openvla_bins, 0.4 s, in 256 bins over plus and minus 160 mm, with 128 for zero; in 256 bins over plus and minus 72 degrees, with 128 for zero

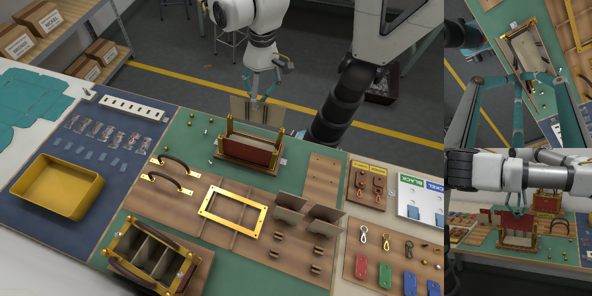R 106 -130 704, 8 55 83, -98 21 -4, 0, tips 0 -3 199, 8 6 200, -5 4 199. Base. Camera 740, -4 -52 -86

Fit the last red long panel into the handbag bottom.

127 131 134 128 128 128 6 128 128 128 128 128 128 128 128 128 128 128 128
